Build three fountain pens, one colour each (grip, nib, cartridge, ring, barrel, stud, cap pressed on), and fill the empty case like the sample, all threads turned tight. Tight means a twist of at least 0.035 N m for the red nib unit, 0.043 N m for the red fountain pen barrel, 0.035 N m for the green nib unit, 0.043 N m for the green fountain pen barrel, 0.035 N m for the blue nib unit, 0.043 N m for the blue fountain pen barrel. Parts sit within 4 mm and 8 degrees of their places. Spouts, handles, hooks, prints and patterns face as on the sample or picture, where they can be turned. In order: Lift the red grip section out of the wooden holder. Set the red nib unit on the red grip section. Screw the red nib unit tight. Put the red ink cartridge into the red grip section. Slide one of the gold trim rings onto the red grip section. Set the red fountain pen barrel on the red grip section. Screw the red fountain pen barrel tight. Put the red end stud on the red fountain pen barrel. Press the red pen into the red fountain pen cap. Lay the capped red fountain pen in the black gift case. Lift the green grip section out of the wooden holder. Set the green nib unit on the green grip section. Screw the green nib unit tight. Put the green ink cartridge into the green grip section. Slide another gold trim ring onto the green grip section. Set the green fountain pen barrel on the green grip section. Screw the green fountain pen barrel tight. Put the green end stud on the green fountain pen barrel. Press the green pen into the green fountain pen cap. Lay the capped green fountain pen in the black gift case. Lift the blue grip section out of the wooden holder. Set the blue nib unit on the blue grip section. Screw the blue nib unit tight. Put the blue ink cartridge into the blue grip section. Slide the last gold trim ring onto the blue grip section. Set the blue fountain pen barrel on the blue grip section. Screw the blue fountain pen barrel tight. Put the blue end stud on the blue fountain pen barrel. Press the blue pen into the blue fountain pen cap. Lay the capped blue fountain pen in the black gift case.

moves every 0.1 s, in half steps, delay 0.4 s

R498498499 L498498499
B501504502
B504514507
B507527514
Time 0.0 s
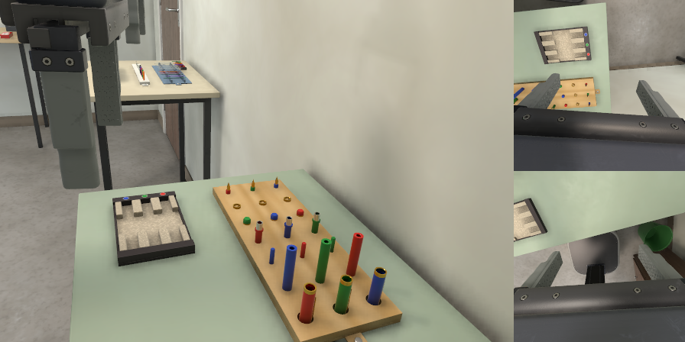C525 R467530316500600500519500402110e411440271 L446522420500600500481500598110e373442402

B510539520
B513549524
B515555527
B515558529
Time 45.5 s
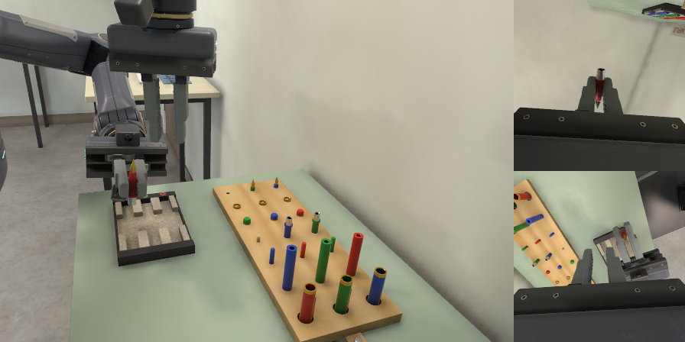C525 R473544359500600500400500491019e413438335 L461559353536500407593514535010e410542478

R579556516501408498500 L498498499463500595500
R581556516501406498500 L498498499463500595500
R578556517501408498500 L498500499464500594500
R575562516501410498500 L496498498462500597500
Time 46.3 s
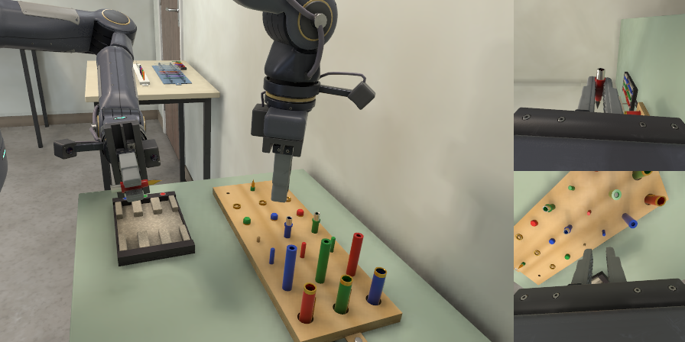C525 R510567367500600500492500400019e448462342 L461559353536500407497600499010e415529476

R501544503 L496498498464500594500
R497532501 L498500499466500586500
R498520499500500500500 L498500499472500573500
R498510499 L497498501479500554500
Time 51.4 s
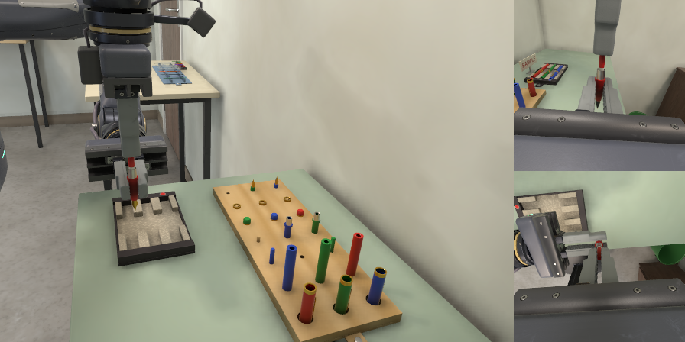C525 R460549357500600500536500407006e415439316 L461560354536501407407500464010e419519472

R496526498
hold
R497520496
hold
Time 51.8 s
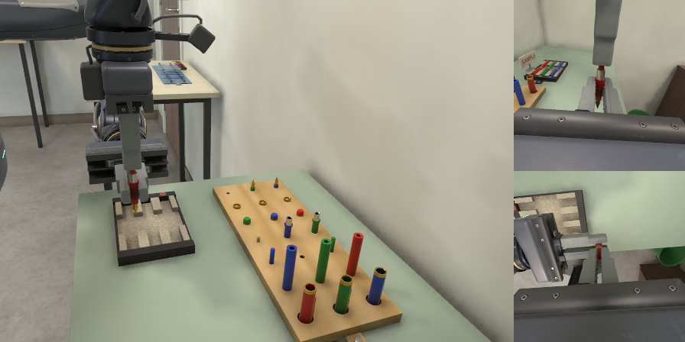C525 R460553357500600500536500407006e417440318 L461562354536503407407500464010e419519472

hold
R496514498
R496506498
R496496498
R496486498
R498486499
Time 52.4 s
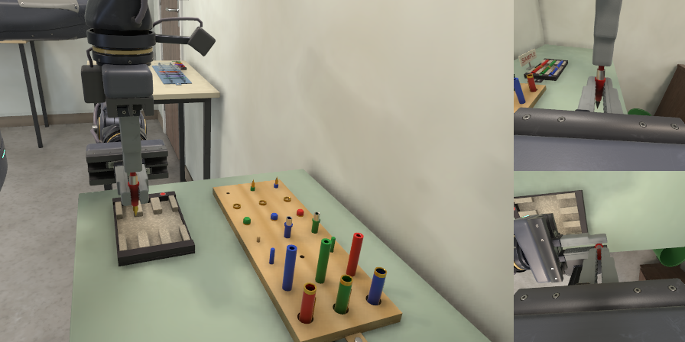C525 R460553357500600500536501407006e418440319 L461562354536504407407500464010e419519472

R498488499
hold
hold
hold
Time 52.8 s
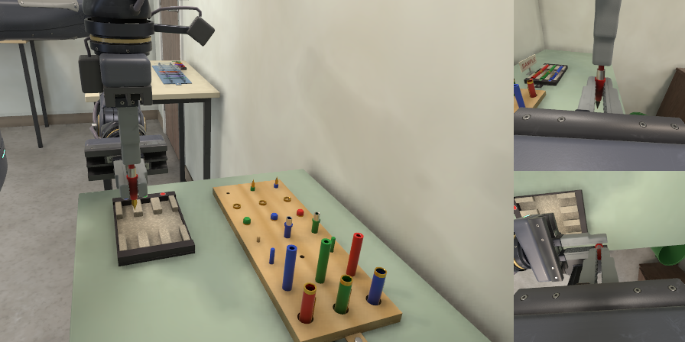C525 R460550357500600500535500406005e416440317 L461559353536500407407500464010e419519472

R497496501501500498521
hold
R499496502500500500500
hold
hold
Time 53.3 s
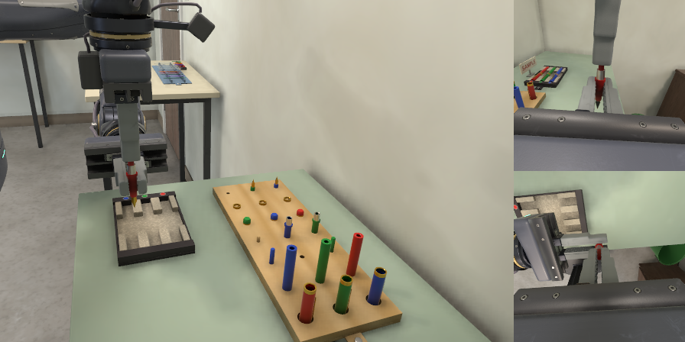C525 R460549357500600500535500407005e415440317 L461558353536500407407500464010e419519472

R496500498
R496494498
R498482499
R499468502
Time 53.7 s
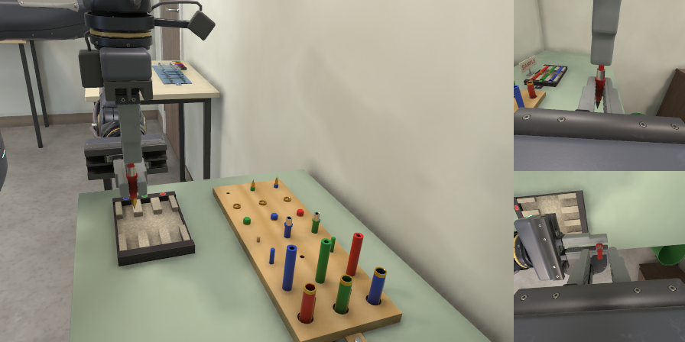C525 R460549357500600500535500407026e415439317 L461559353536500407407500464010e419519472

R504458506
R520460518
R541476535
R559496548
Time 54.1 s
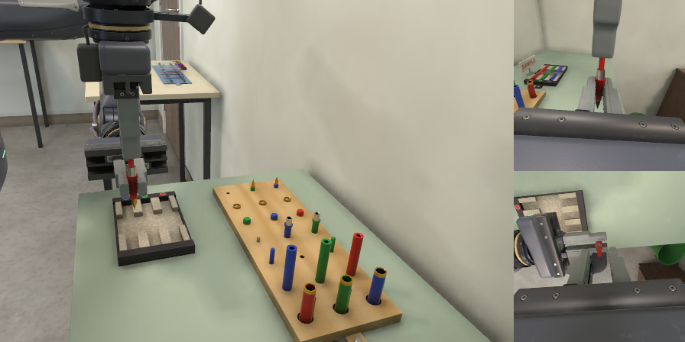C525 R460546357500600500535500406026e414439316 L461559353536500407407500464010e419519472

R572516559
R574536562
R569550560
R561562558
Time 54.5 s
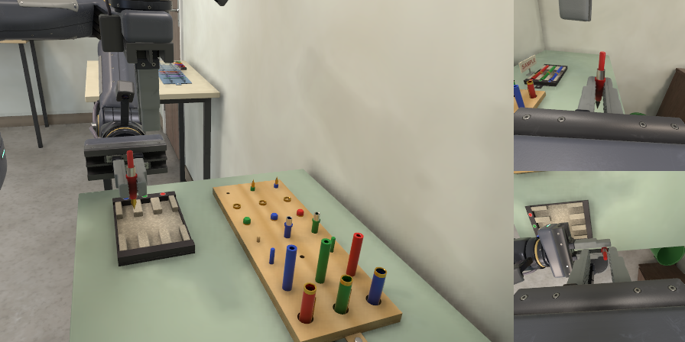C525 R467540362500600500535500407026e415439317 L461559353536500407407500464010e419519472

R550568562
R539572567
R525574572
R516576574
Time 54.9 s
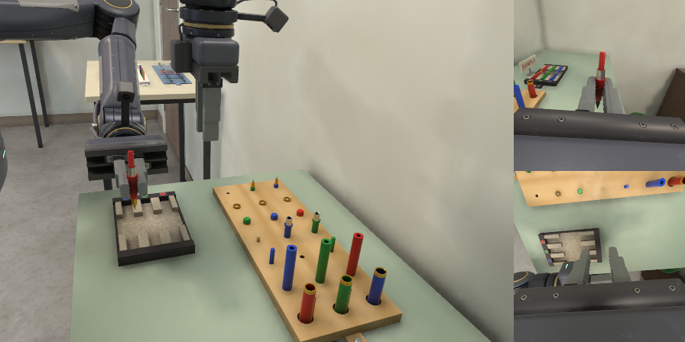C525 R483549375500600500535500406026e430446332 L461559353536500407407500464010e419519472

R508578577
R502580565
R500582547
R499578526
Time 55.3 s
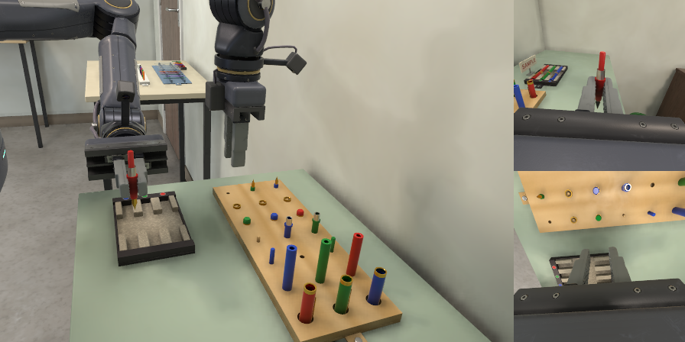C525 R491565390500600500536500407026e442457347 L461559353536500407407500464010e419519472

R500562509
R500544500
R498530499
R498518499
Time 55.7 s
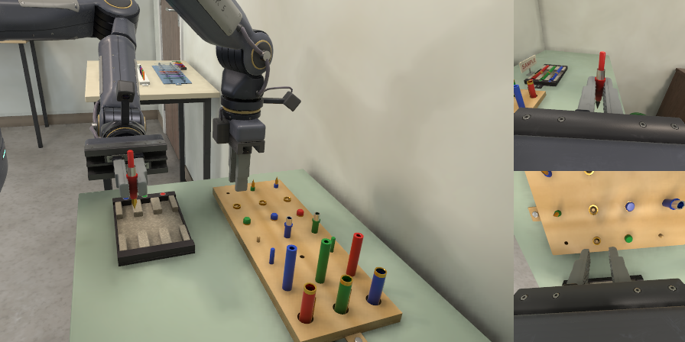C525 R492583403500600499536500407026e449471361 L461559354536500407407500464010e419519472

hold
hold
R498498499500500500474
hold
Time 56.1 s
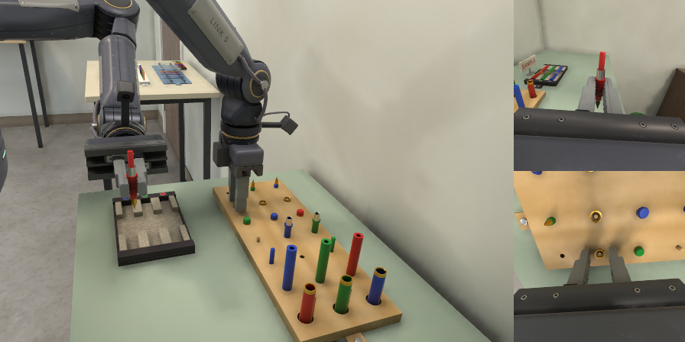C525 R492593404500600500536500407026e452478364 L461559353536500407407500464010e419519472

hold
hold
hold
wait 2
R498490499
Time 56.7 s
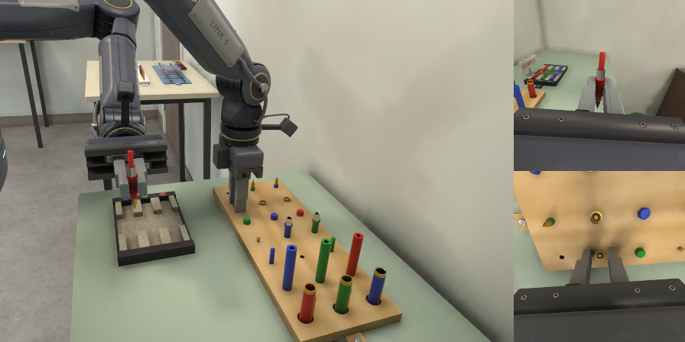C525 R492593404500600500536500407015e452479364 L461559353536500407407500464010e419519472

R499476497
R499456497
R497438496
R496422485
R495412469
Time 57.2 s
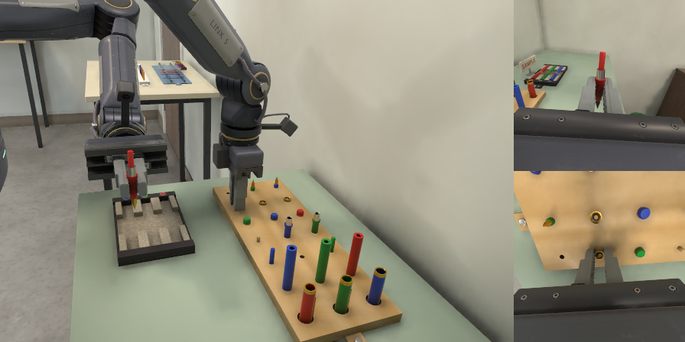C525 R492592404500600500536500407013e452478364 L461559353536500407407500464010e419519472

R496410454
R495416442
R493420435
R488420432
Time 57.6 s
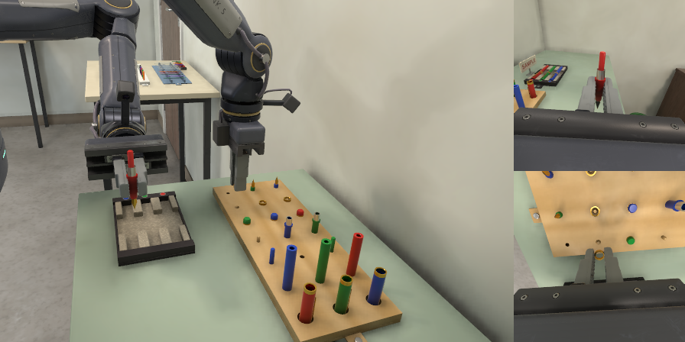C525 R492580402500600500535500406013e449470360 L461559354536500407407500464010e419519472

R477428432
R465436430 L498498499
R452448428
R441460429
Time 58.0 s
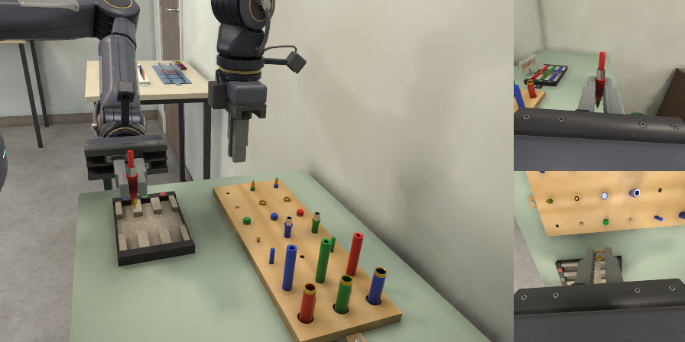C525 R491561391500600500536500407013e442457348 L461559353536500407407500464010e419519472

R433470432
R429478435
R427484445
R428492457
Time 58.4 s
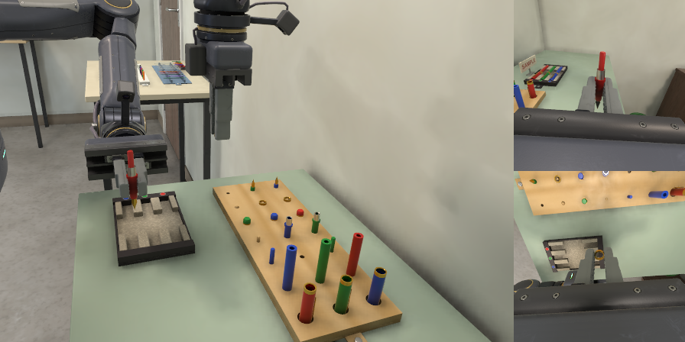C525 R484547375500600500535500406013e431447333 L461559353535500407407500465010e419519472

R443504471
R461514484
R479518492
R492516498
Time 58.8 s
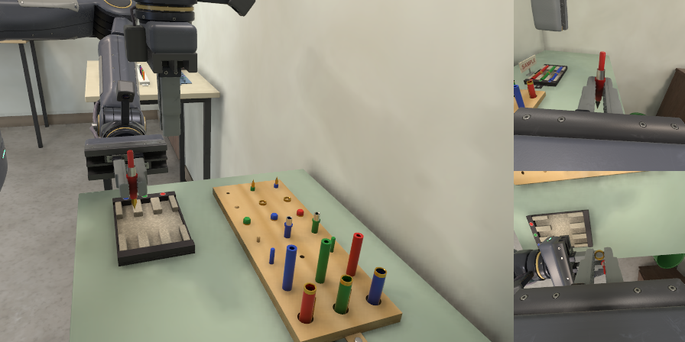C525 R469542361500600500536500407013e418440319 L461559353536500407407500464010e419519472

R496510500
hold
hold
hold
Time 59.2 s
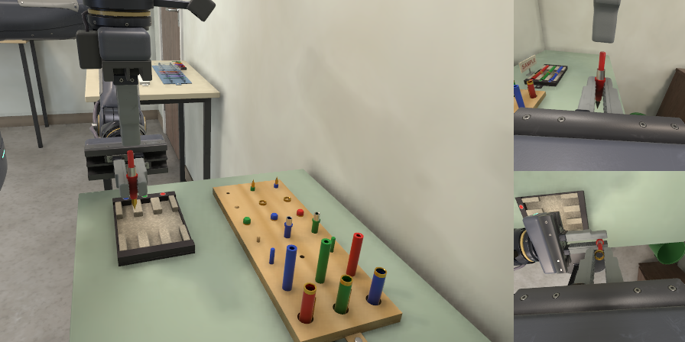C525 R460544357500600500536500407013e413439315 L461559353536500407407500464010e419519472

R500500500
R501502498
R501510498
R498520499
R498524499
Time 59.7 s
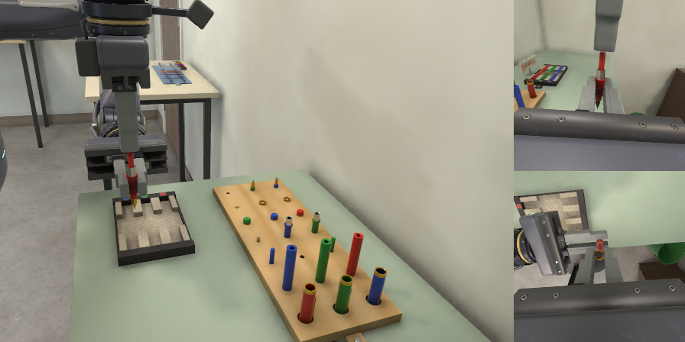C525 R459546357500600500535500406013e413439315 L461559353536500407407500464010e419519472

R498520499
R497512501
hold
hold
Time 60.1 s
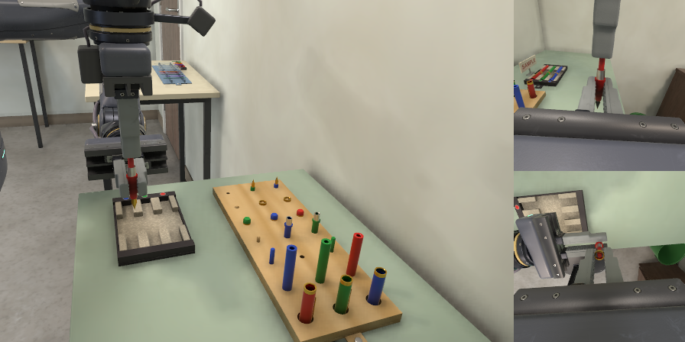C525 R460549357500600500536500407013e415439317 L461559353536500407407500464010e419519472

R498498499
hold
R498500499
R497502501
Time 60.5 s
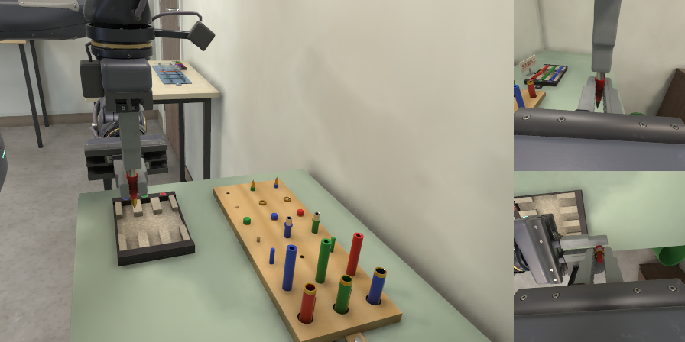C525 R460552357500600500536500407013e417440318 L461559353536500407407500464010e419519472

R497506501
R498508499
R498510499
R498510499
R497510501
R497506501
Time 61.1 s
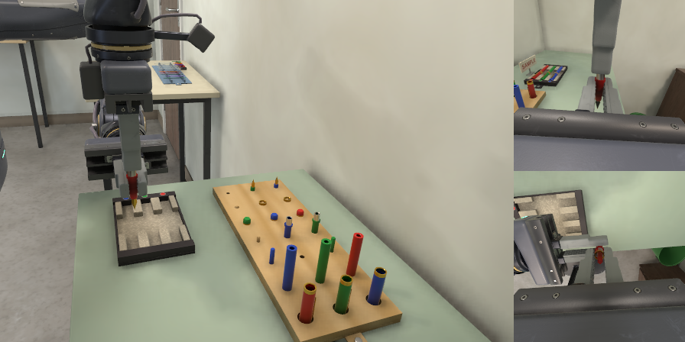C525 R460552357500600500536500407013e417440319 L461559353536500407407500464010e419519472

hold
R496500498
hold
R498498499500500500513
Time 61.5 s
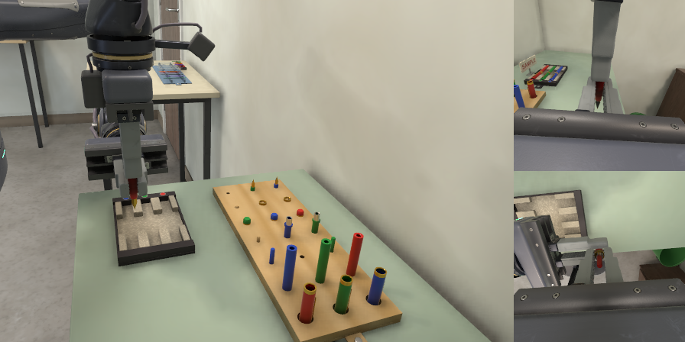C525 R460555357500600500535500406013e419440320 L461559353536500407407500464010e419519472

hold
hold
hold
hold
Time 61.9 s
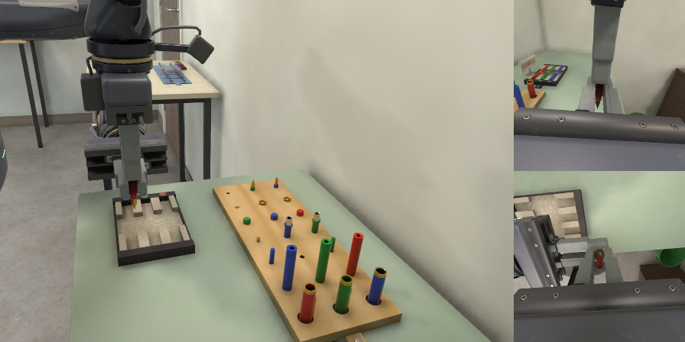C525 R460555357500600500535500407013e419441320 L461559353536500407407500464010e419519472

R497492501
R497482501
R497462501
R498444499
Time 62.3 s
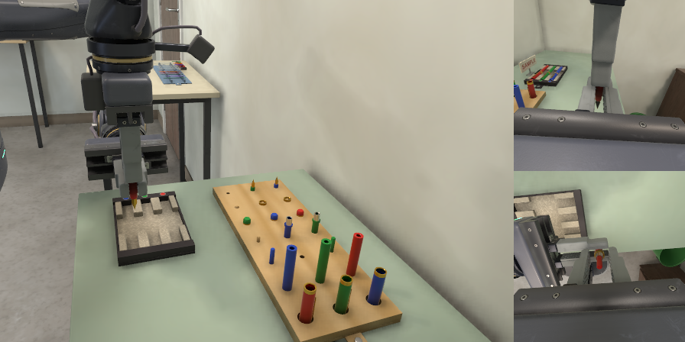C525 R460555357500600500535500407026e419441320 L461559353536500407407500464010e419519472

R507440499
R520452501
R548470505
R575490505
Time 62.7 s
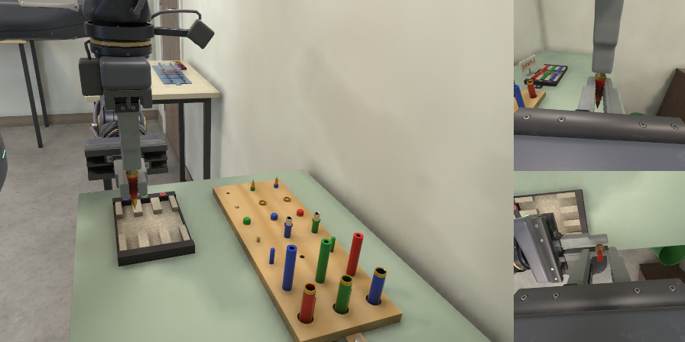C525 R460549357500600500536500407026e416440318 L461559353536500407407500464010e419519472

R593510505
R602524504
R599534505
R599540505
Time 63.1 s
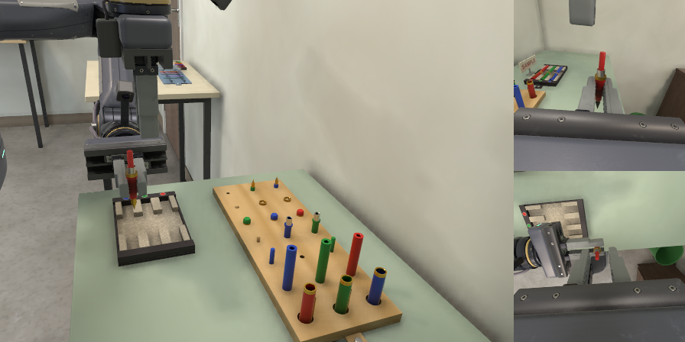C525 R467541357500600500536500407026e414439316 L461559353536500407407500464010e419519472

R598544505
R599548505
R598548505
R598546505
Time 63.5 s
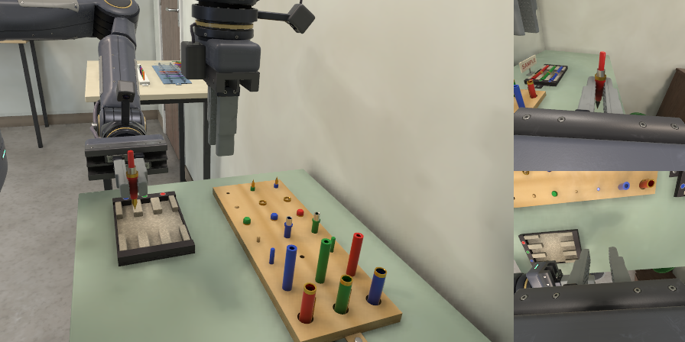C525 R490546358499600500536500407026e429445325 L461559353536500407407500464010e419519472

R595546505
R595550505
R584558505
R573568504
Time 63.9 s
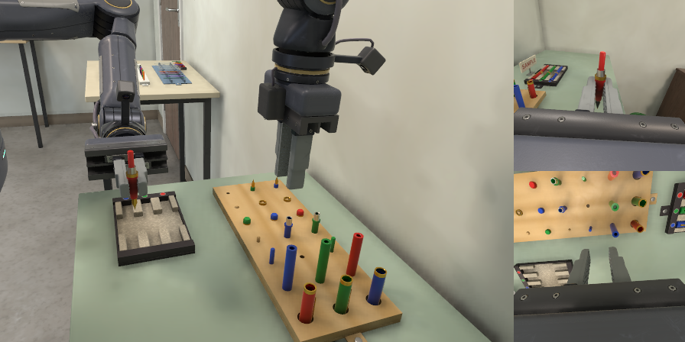C525 R512557359499600500536500407026e446458333 L461559353536500407407500464010e419519472

R545564504
R519558502
R503542499
R498530499
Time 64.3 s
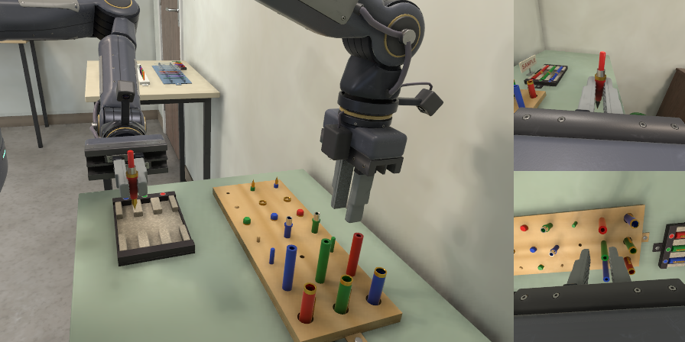C525 R532569360499600500536500407026e461478338 L461559353536501407407500464010e419519472

R496518500
R497506501
R498498499
hold
